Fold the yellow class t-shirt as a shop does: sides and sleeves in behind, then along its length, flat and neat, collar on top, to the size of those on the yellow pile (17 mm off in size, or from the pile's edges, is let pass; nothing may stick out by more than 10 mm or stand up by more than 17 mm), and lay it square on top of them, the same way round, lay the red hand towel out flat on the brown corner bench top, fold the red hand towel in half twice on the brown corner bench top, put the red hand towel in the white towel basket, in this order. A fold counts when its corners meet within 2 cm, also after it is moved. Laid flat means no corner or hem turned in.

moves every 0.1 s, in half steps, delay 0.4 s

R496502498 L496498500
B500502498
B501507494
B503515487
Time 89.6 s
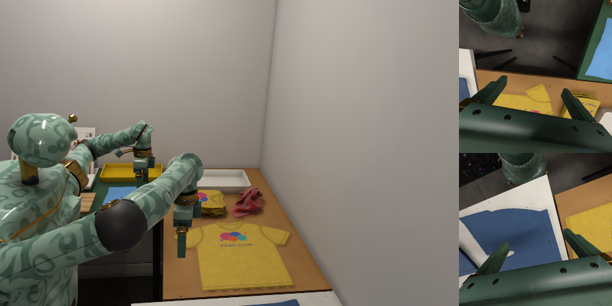C519 R481644464500600500493500600110e457588395 L430653565500600501493499600110e365629589

B504522480
B505529474
B507535469
B509541464
B510546458
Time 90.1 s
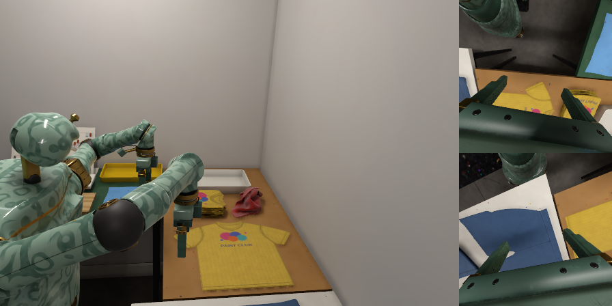C519 R482644466500600500497500600110e456588397 L435653568500600501497499600110e371629595

B510549455
B511553452
B512556450
B512557449
B512557448
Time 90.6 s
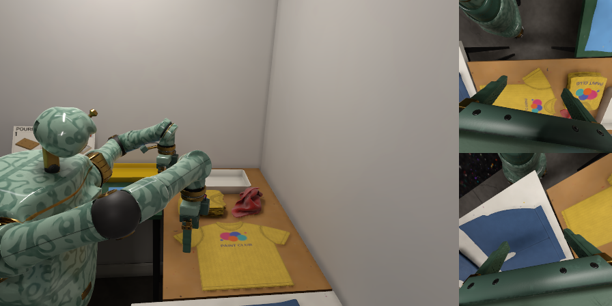C519 R487644472499600500511500599110e451588408 L455653580500600501511499599110e395629615

B511558448
B512556449
L511504496 B512554451
B511551454
B509546459
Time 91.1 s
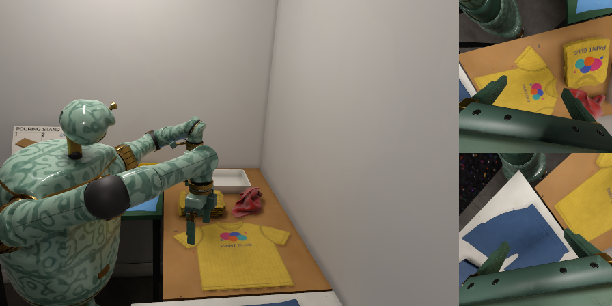C519 R492643479500600500528500596110e448588420 L478652590501600501528499596110e426628633

B508541464
B508536468
B506530473
B504524478
B503517485
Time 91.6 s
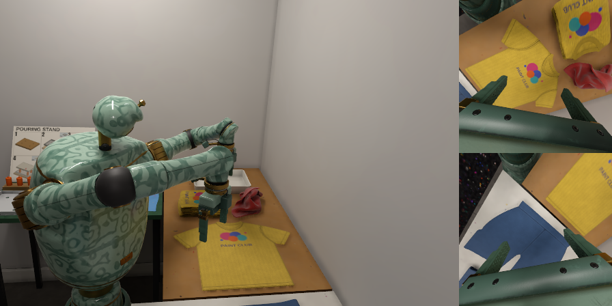C519 R502644483500600500544500590110e447589434 L508653596500600501544499590110e464628647

B502509492
hold
hold
hold
hold
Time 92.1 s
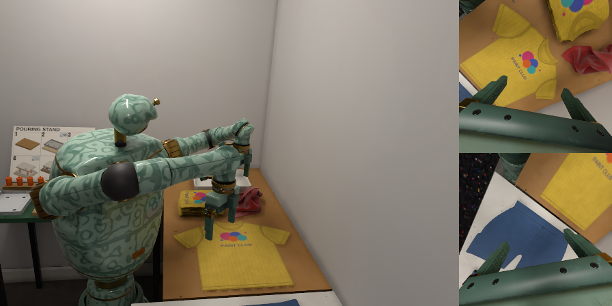C519 R506644485500600500552500586110e448589442 L522653597500600501551499586110e485628652

hold
hold
R498498499
hold
hold
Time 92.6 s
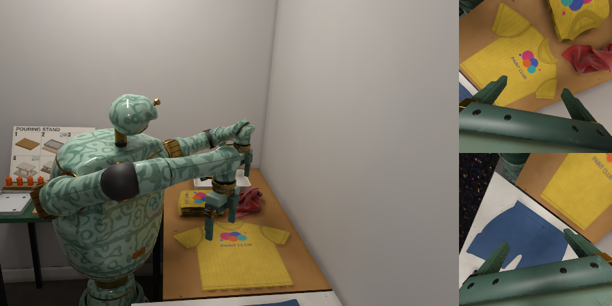C519 R506644485500600500552500586110e448589442 L522653596500600501552499586110e486628652

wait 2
L498500499
L501504498497498501500
L502506496496496503500
L502506496496494503500
L501508494496494504500e504512496
L504512493496494504500e504520497
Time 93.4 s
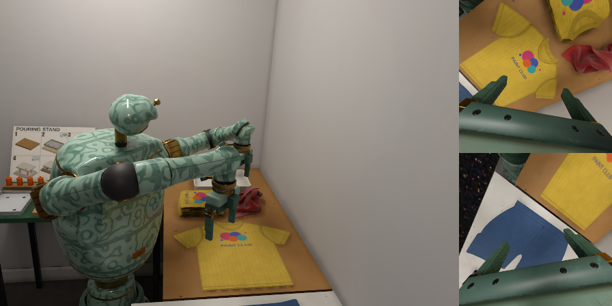C519 R506644485500600500552500585110e448589442 L522653596500600501551499586110e486628652

L504514491493492505500e505518494
L504516488493492505500e505518494
L504518487493492505500e504520496
L506518483490490506500e505522494
L508520479491490509500e512522490
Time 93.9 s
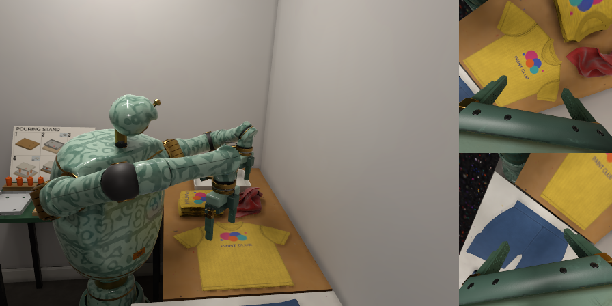C519 R506644485500600500552500586110e448589442 L523656594496600496546506589110e486631652

L507522477491492509500e512522490
L509522473492492507500e512522490
L507522468491492509500e516522486
L509522464491492509500e521524481
L510522462492492507500e521524479
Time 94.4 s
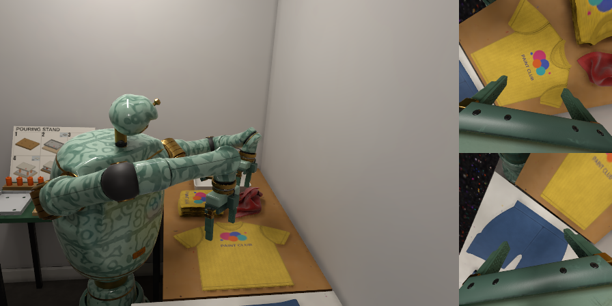C519 R506644485500600500552500585110e448589442 L525661590490599489538514591110e488635650

L511522461492494507500e521520479
L511520456494494508500e525516477
L511520454496494507500e529514474
L512518453497496505500
L514518453498498504500
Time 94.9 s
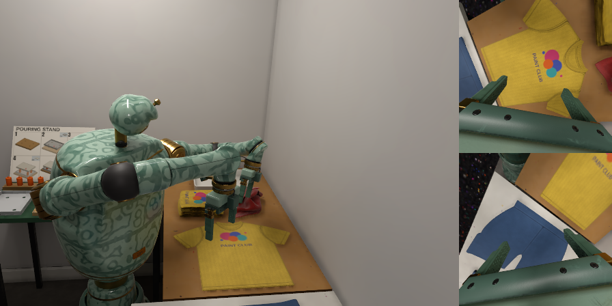C519 R506644485500600500552500585110e448589442 L528667582484597481529523593110e493641646

L514516453499498502500e529504472
L513514455501496503500e532492471
L514510458502496501500e532486471
L516510459505496498500e529488474
L516508463506496496500e529482474
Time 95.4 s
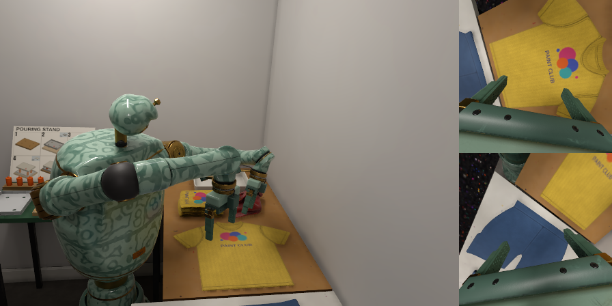C519 R506644485500600500552500585110e448589442 L532673569479595478523527593110e503644637

L518506469506496496500e526480475
L520506477507496495500e524474478
L521504481508496493500e521472479
L523504485508496493500e519472480
L523502489511496492500e518468482
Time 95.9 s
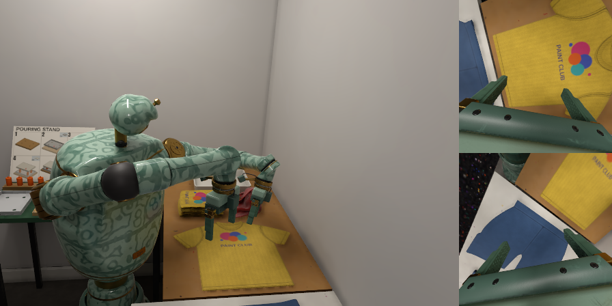C519 R506644485500600500552500585110e448589442 L537676559481596482519522596110e511640629

L523500494511494492500e516466486
L526498497509494491500e512468488
L526498502509494491500e510470489
L522496504509494491500e506474492
L521494506507494490500e505476494
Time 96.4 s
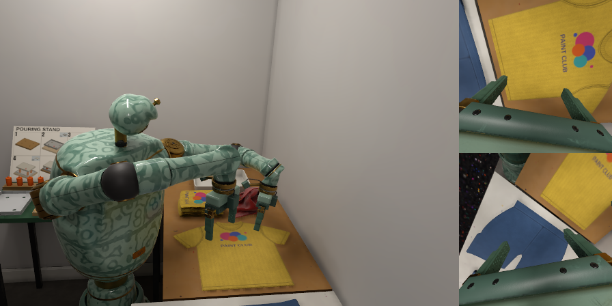C519 R506644485500600500552500585110e448589442 L543678556487599489517513598110e516633625

L521496508506494492500e502478496
L518496509505494494500e502480496
L516494508505496494500e502482496
L513496506505498494500e502488496
L509496504503498495500e501488498
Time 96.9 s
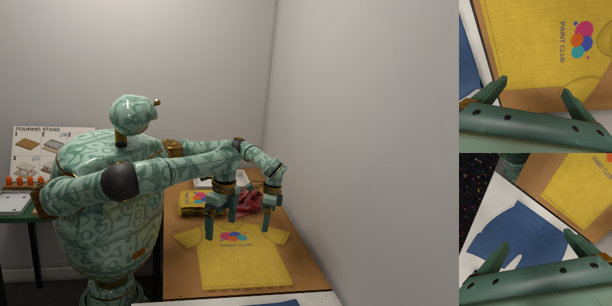C519 R506644485500600500552500585110e448589442 L549677557495600496511505599110e519626622

L504498504
L503498504501498498500
hold
hold
L498498499
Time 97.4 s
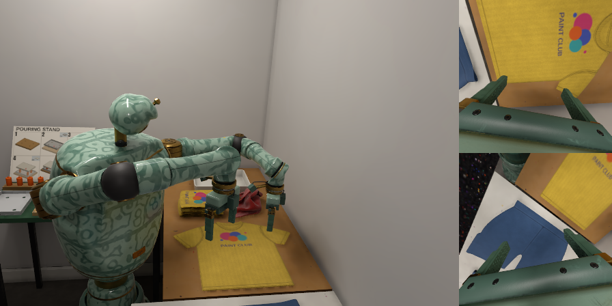C519 R506644485500600500552500585110e448589442 L553676559500600500508500600110e519621621

hold
hold
L498496499
hold
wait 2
R498506504500498500500 L501502498
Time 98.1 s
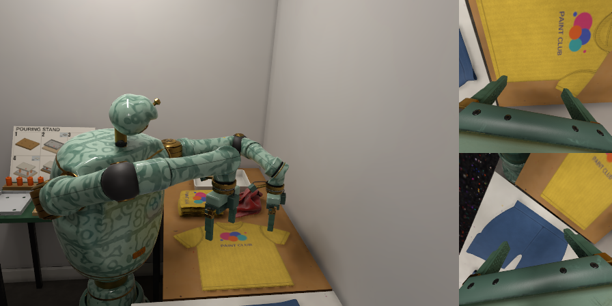C519 R506644485500600500552500585110e448589442 L553676559500600500507500600110e519621621

R496512507500494500492 L502506492500498500492
R496524512500490500500 L506512483499496502500
R494534517500486500484 L512516477499496502484
R494544521500482500500 L514520471500494500500
R492552525500480500489 L517524466500492500489
R490560529500476500500 L520528461500492500500
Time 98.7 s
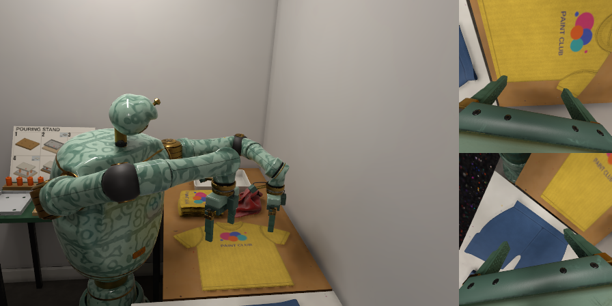C519 R506647486500600500548500588102e449590442 L554677557500600500506500600102e520621619

R492564530500474500490 L519530458500492500490
R491568531500474500500 L520532456500490500500
R490570533501474498490 L521534457498490499490
R490570533501474498500 L521534457498490499500
R489570530500474500492 L519532458500492500492
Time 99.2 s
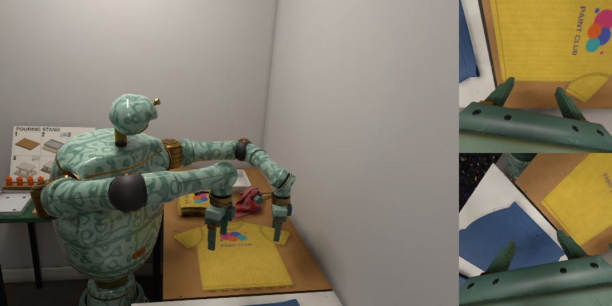C519 R504660493499600500532500595073e452596443 L559683548499600500500500600073e524623611

R491566527500476500500 L517532461500492500500
R491564527500478500495 L515532465498492499495
R494554521498482499500 L514528471499494497500
R493548519500486500497 L512526477501494498497
R496544513501490498500 L507526481500496500500
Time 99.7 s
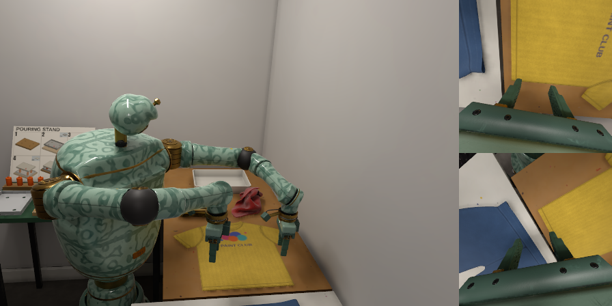C519 R502679501499600500508500600055e457606446 L565692537499600500492500600055e528628598

R496542512501490498496 L506524483498496499496
R496542512500490500500 L507526486
R496542512500492500497 L507526486500496500497
R497542510500492500500 L504526487
R496540507500492500500 L503526486500498500500
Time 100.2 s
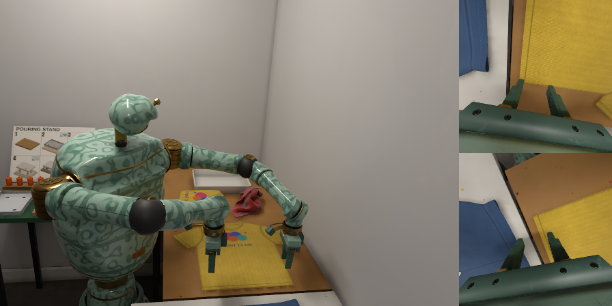C519 R500694506500600500494500600043e460615450 L569700530499600500486500599043e528632588

R496536509500494500500 L504524488
R496534507500494500497 L503522490500498500497
R496528507 L504520493500496500500
R497522505501496498500 L504516493
R498516504 L503510495
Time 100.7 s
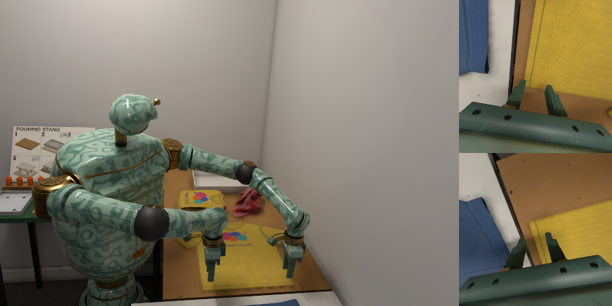C519 R499705509500600500485500599040e462622453 L571708526499600500484500599040e528637582

R499510502500498500500 L499506497
R499504502
hold
hold
hold
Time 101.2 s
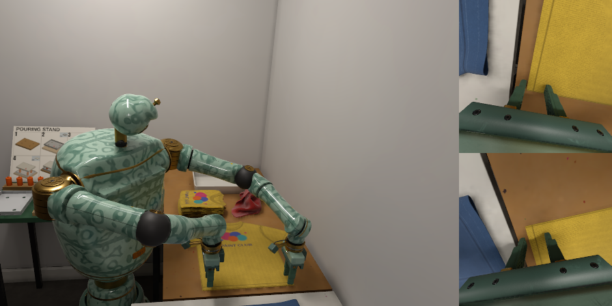C519 R499712510500600500482500598037e462627455 L572712524499600500482500598037e527640577

L500500500
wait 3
R496500503 L498500504
R494504504e499510497 L499500506
R490508506 L499502511
R490512506 L499504511
R493512505 L499504511
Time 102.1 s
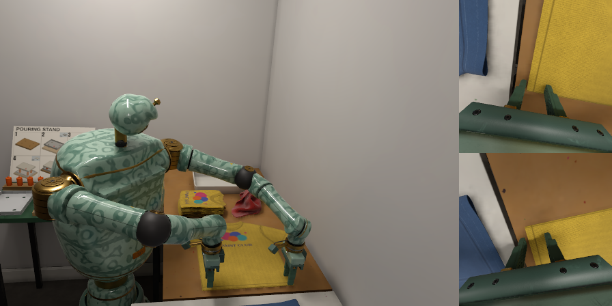C519 R499712510500600500482500598037e462627455 L572712524499600500482500598037e527640577

R493510505 L500504509
R496508503 L500504504
R497508501 L499506502
R500506500 L498506499
R500504500 L498504499
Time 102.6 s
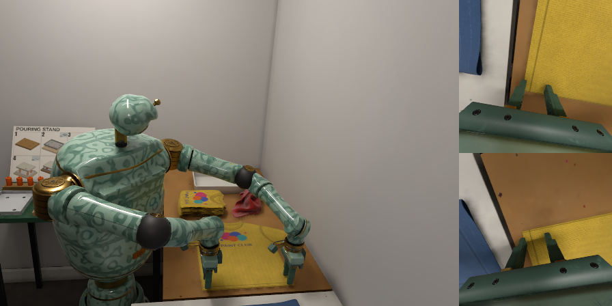C519 R497715512500600500482500598037e462629456 L572714527499600500482500598037e527640579

R497504501500500500497 L500504500500500500497
R497502501500500500509
hold
L499502502
R500502500
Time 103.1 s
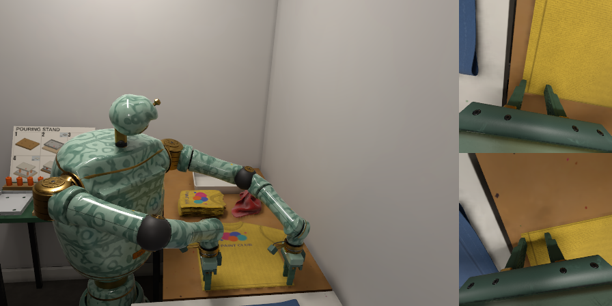C519 R497717512500600500482500598037e462631456 L572715527499600500482500598037e527641579

hold
L499502502500500500503
hold
hold
L500502500500500500497
R500504500 L500504500
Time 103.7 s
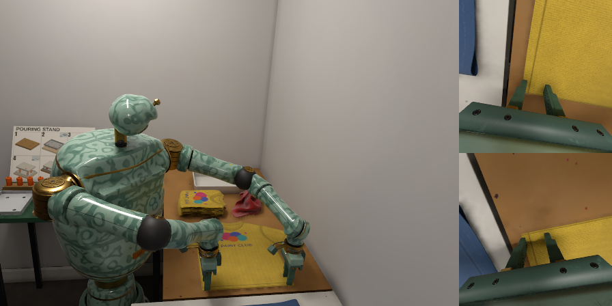C519 R497717512500600500482500598036e462631456 L572715527499600500482500598034e527642579

L497506501
R500506500 L497508501
hold
R498506499500500500493 L500508500500500500495
hold
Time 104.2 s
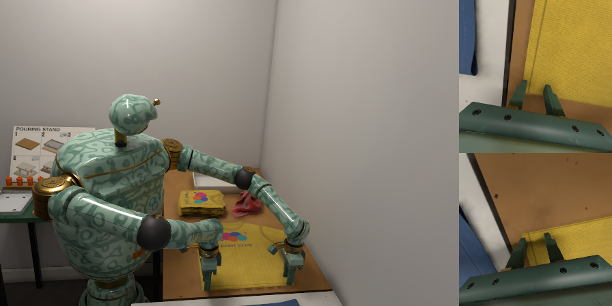C519 R497717512500600500482500598036e462631456 L572716527499600500482500598034e527642579

hold
hold
R500506500500500500493 L499508502502500501493
hold
R501506498500500500494 L499508502500500500494
hold
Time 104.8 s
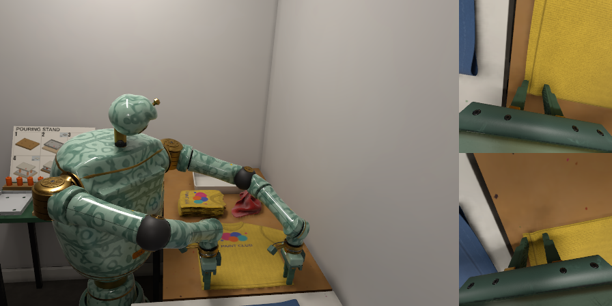C519 R497717512500600500482500598029e462631456 L572716527500600500482500598030e527642579

R500506500499500502494 L499508502500500500494
hold
R500506500500500500496 L499508502502500501496
hold
hold
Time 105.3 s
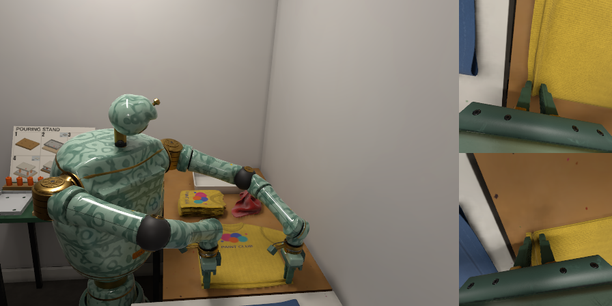C519 R497717512500600500482500598011e462631456 L572716527500600500482500598012e527642580

L499508502500500500495
hold
hold
hold
hold
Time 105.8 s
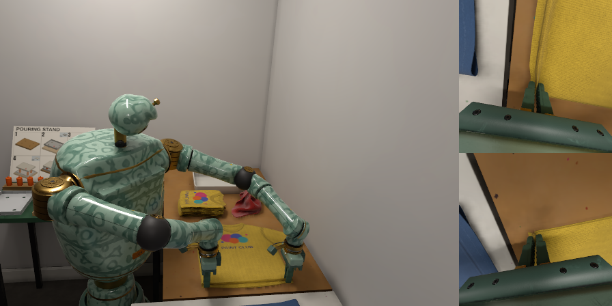C519 R497717512500600500482500598006e462631456 L572716527500600500482500598006e527642579

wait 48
R500502500 L498504504
R499496502 L498496504
R499486502500500500495 L498486504
R498476504 L498476504
R498468504 L499468502
R498466504 L501466503
R499466502 L501464503e505476507
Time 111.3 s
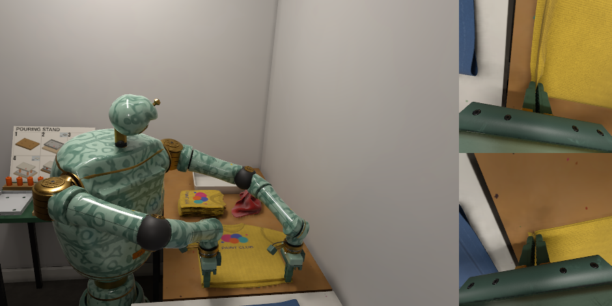C519 R497716512500600500482500598006e463630456 L572715528500600500482500598004e527641581

R497466501 L497462501e505474509
R495462502 L496460503
R495458502 L496458503497500501500
R495456502497502501500 L497456501496500500500
R495452502 L495452502496500500500
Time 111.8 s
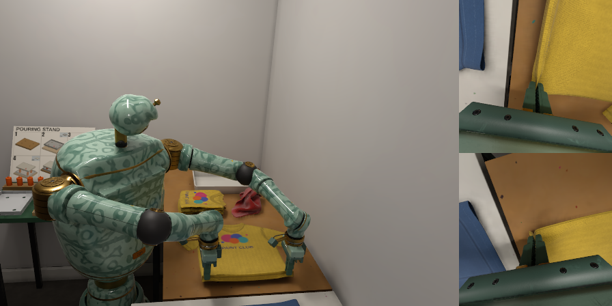C519 R497709513500600500482500598004e463625455 L572707528500600500482500598004e528637583

R492450503497502501500 L493448501496500500500
R491450500498504499500 L493446501496500500500
R491448500 L493446501495500497500
R491446500497502501500 L493446501495500497500
R491444500497502501500 L493444501494500499500
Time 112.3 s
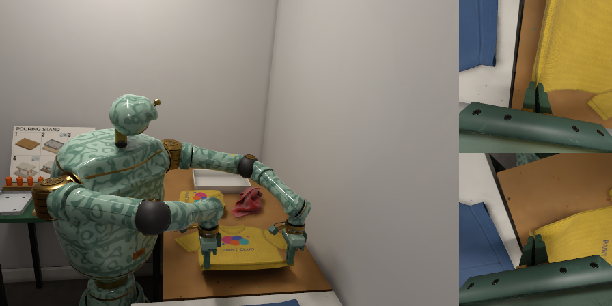C519 R496697513500600499482501598004e462617455 L571696529500600497482503598004e529631587

R490446502497504501500 L493444501494500499500
R491446500497504501500 L491446500496500500500
R491446500498504499500e493472501 L492446498496500500500
R491448500498504499500 L494448499494500499500
R491448500 L494446499494500499500
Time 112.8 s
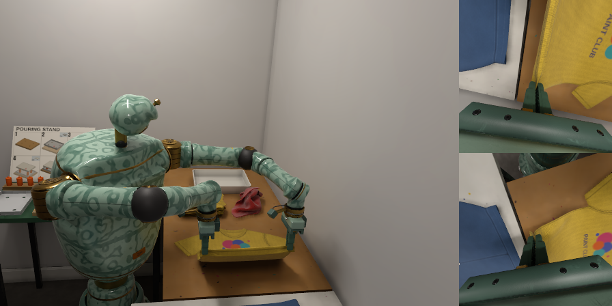C519 R493681513501600497485503599004e460605454 L569680529501600491482509598004e529623594

R492450498497502501500 L493448501496500500500
R492450498496504500500 L492450498496500500500
R493448496 L493448496495500497500
R490446497498504499500 L493446496495500497500
R491446496498504499500 L493444496494500499500
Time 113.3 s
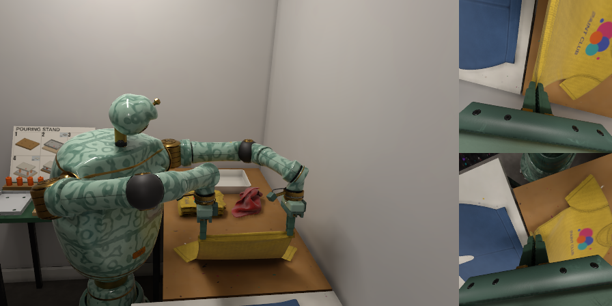C519 R492668513501600495488505599004e458599453 L567667528502599487482514597004e528618596

R491446496498504499500 L492446494494500499500
R492446494498506499500 L492446494496500500500
R492446494 L493446492496500500500
R491448491497504501500 L493446492494500499500
R493450492497506501500 L493448492494500499500
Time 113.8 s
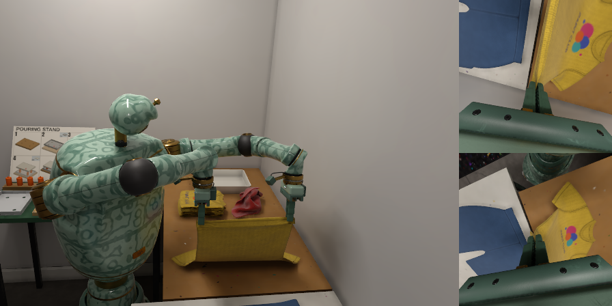C519 R489653512501600493492507599004e453588453 L565652527503598481482519596004e527611598

R492450494498506499500 L493448492495500497500
R493450492498504499500 L494450490495500497500
R494452490498504499500 L494454490496500500500
R493456492498504499500 L495456493496500500500
R495460493498504499500 L495460491496500500500
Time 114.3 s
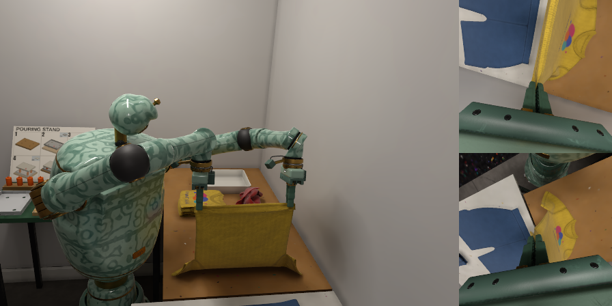C519 R488640510501600492496508600004e449581454 L563639525504597477482524595004e526606597

R495462491497504501500 L495462491496500498500
R495466491497504501500 L496464489496500498500
R496466489498504499500 L496466489494500499500
R495466487496504498500 L497466487
R496466485496504498500 L498466486496500498500
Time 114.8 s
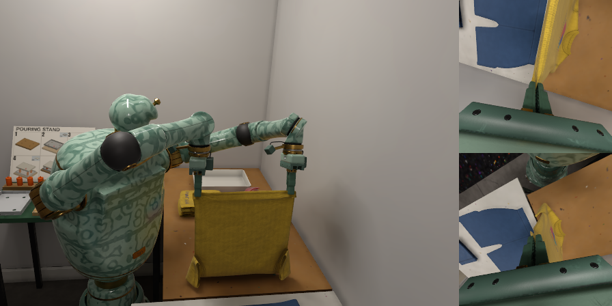C519 R487628508502600490500510600004e444574454 L562626523504596472482528594004e525600594

R496468485498504499500 L496468485496500498500
R496470485498504499500 L496470485496500498500
R498472486 L498472486496500498500
R499478488498502499500 L499478488
R497484492498502499500 L500484491
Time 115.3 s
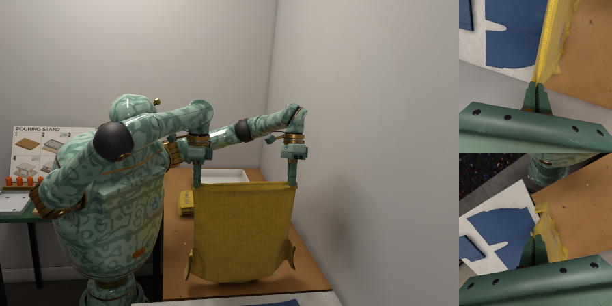C519 R486618505502599488503512599004e439569455 L562617520505595469483531593004e524596591

R498490495498502499500 L499490493498500499500
R499494497 L499494497
hold
hold
hold
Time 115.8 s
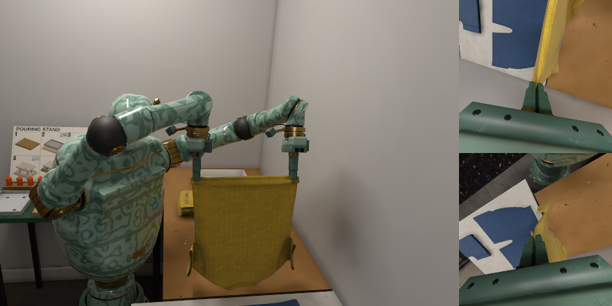C519 R486612501503599487506513599004e436565455 L561610516506594467483533593004e523592586

hold
hold
hold
hold
hold
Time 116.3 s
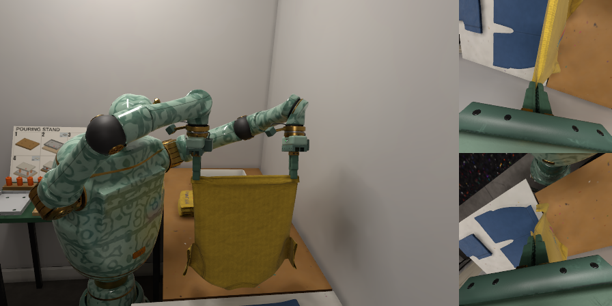C519 R486611501503599486506514599004e435565455 L561610516506594467483534592004e523592586

hold
hold
hold
hold
hold
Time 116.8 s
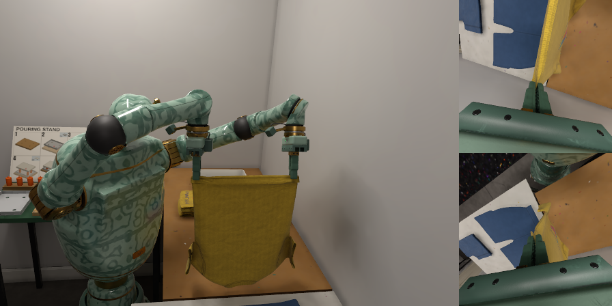C519 R486611501503599486506514599004e435565455 L561610516506594467483534592004e523592586

hold
hold
hold
hold
hold
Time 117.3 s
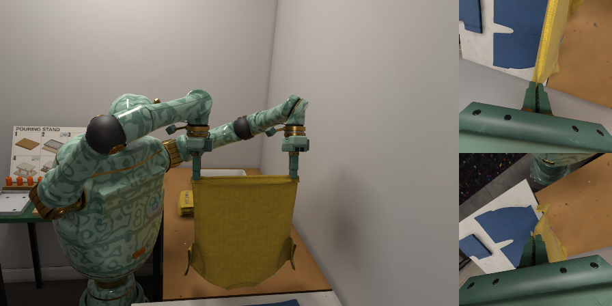C519 R486611501503599486506514599004e435565455 L561610516506594467483534592004e523592586

hold
hold
hold
hold
hold
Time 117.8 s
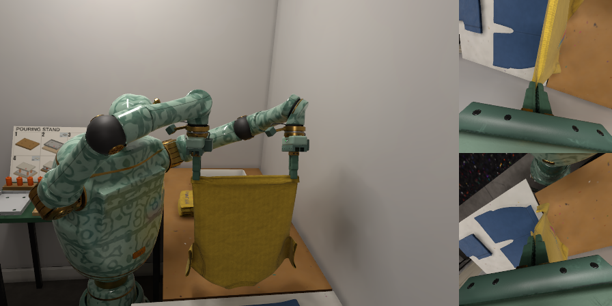C519 R486611501503599486506514599004e435565455 L561610516506594467483534592004e523592586

hold
hold
hold
hold
R499500493500502500500 L499498493
R501500485 L501498485497500501500
